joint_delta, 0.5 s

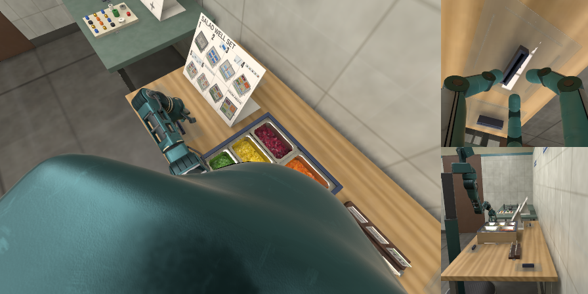R joints -63 31 73 -40 -96 -92, 367 410 67, 7 12 -99, -87 49 0, 38, tips 0 -27 152, 23 14 153, -24 14 152. Torso joints 710. Base. Camera 82 29 782, 35 20 -91, 49 -87 0

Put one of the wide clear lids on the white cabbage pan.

R501497418503566555501t500500500i501500500m500500500 B500500500
